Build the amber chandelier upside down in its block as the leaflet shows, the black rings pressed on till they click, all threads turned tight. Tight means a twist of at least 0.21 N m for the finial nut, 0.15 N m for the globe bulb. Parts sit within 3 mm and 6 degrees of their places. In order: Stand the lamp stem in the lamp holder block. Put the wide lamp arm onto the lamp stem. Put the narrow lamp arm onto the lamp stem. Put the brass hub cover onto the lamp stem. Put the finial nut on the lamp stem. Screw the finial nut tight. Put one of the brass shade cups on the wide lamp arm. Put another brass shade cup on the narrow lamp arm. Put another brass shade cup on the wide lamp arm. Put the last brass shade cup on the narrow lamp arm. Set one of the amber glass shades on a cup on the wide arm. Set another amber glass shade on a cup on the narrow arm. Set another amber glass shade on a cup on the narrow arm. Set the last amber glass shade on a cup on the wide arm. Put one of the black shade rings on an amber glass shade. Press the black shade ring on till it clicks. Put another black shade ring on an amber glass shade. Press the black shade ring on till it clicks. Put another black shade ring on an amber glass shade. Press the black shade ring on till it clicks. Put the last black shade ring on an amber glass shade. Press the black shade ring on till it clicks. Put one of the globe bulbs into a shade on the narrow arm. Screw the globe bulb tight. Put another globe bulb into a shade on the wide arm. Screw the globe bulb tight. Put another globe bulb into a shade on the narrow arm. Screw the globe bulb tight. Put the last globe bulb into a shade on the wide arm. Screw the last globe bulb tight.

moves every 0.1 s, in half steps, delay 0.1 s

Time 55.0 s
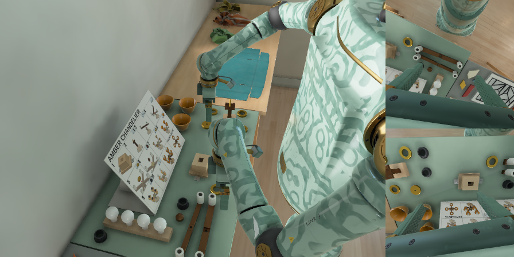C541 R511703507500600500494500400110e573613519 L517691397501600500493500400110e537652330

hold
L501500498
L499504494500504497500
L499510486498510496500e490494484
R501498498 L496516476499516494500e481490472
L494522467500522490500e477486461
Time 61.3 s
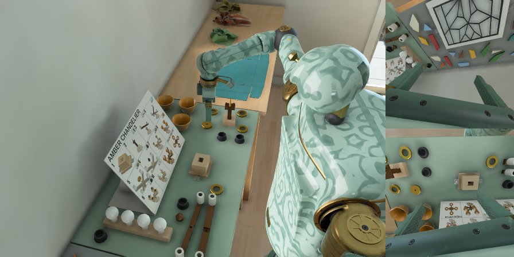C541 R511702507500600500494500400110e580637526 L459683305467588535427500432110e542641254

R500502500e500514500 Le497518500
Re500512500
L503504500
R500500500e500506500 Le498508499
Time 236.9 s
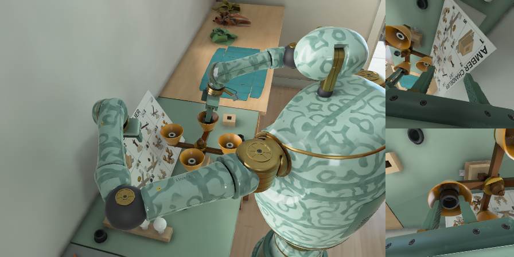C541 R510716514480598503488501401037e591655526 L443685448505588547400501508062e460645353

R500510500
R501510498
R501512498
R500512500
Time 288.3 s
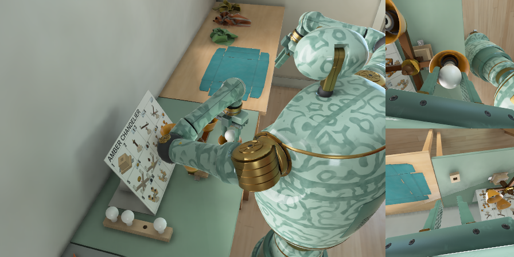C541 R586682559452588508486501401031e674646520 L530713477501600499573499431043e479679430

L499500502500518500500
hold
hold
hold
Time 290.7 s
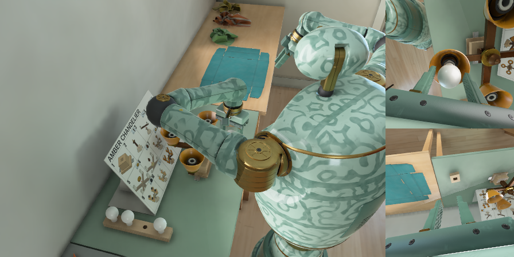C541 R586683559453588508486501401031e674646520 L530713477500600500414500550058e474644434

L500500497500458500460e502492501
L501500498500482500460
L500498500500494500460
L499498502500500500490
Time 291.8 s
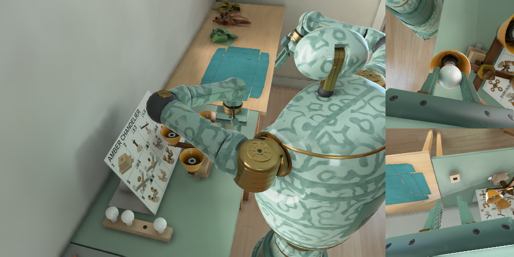C541 R586682559452588508486501401031e674646520 L530713477500600499403501523042e474641434

L500500497500592500500
L501500498500610500500
L500500500500612500500e497540497
L500500500500612500500
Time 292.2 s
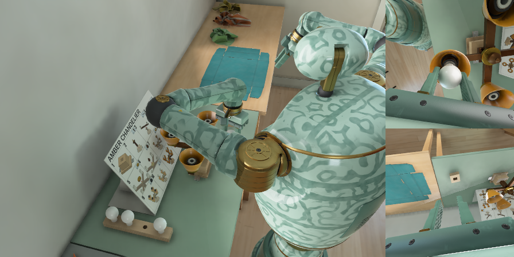C541 R586683559453588508486501401031e674646520 L530713477501600499428501569042e473646434

L500500500500612500500
L501500498502612501500
L500500497502612501500e503538497
L498500499499612502500
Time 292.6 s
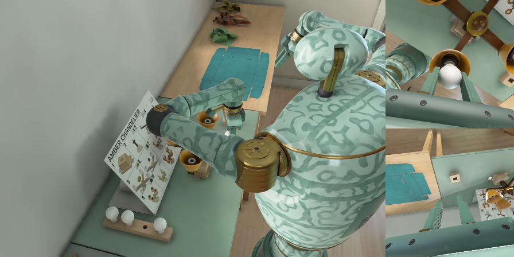C541 R586682559453588508486501401031e674646520 L530713477501600500502500600042e473653433

L500500500499614502500
L500500500500614500500e505538497
L498500499500612500500
L498500499502612501500
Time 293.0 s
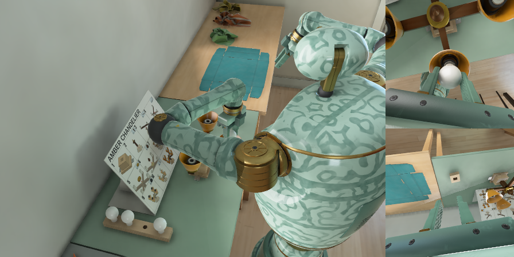C541 R586682559452588508486501401031e674646520 L530713477501600499575500566042e473661432

L501500498500612503500e510538498
L500500500500612503500
L500500500499614502500
L500500500502612501500
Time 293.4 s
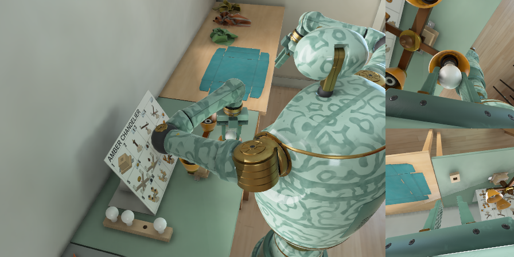C541 R586682559453588508486501401031e674646520 L530714477501600499599499490042e475670431

L498500499502612501500e515538497
L498498499500612503500
L499498502500612503500
L502500501502612501500e520536498
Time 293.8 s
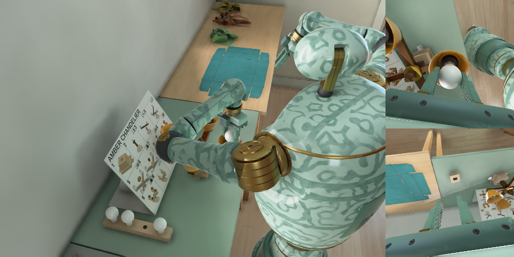C541 R586683559453588508486501401031e674646520 L530714477501600499560499420042e478677430

L500500500502608501500
L500500500502578501500
L500498500500542500516
L500500500500516500500
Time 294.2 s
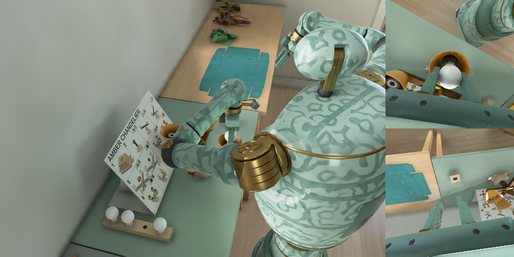C541 R586682559453588508486501401031e674646520 L530714477500600499491499400042e481683430

L501500498
L501500498502500501500
hold
hold
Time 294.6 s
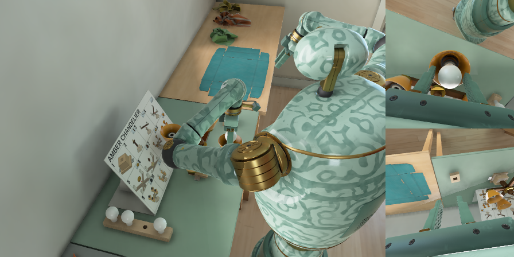C541 R586683559453588508486501401031e674646520 L530714477500600499484499401058e482684430

L500498500500454500500e494490501
L500498500500408500500
L500498497500388500500
L500500497501386498500e480466502
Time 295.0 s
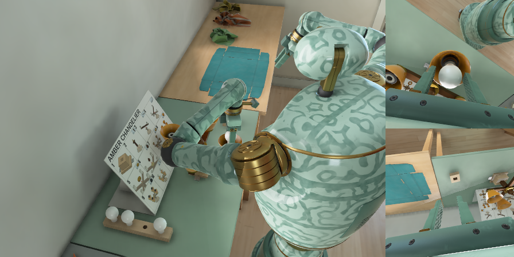C541 R586682559452588508486501401031e674646520 L530714477500600499516499401058e480681430

L498500499501386498500
L500498500500386500500e486466504
L501498498500386500500
L501498498500388500500
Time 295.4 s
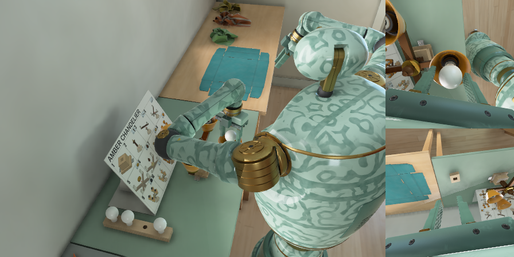C541 R586682559453588508486501401031e674646520 L530714477500600499584499446058e477673431

L501498498501386498500e490466502
L500498500503386500500
L500500500500386500500
L500500500500386500500
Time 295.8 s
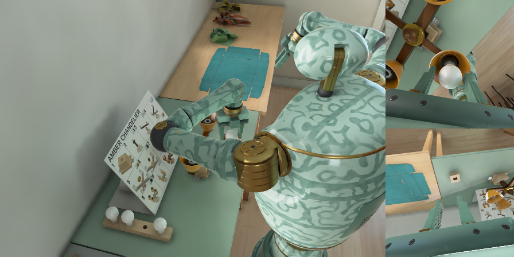C541 R586682559453588508486501401031e674646520 L530714477500600500597500526058e474666431

L500500500500386500500e496468505
L501498498500386500500
L501498498500388500500
L500498500500388500500
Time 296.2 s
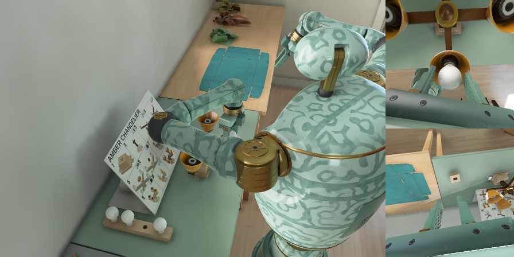C541 R586683559453588508486501401031e674646520 L530714477500600499545501589058e473658433

L500498500500386500500e499470502
L500498500501388498500
L501500498501386498500
L501500498500386500500
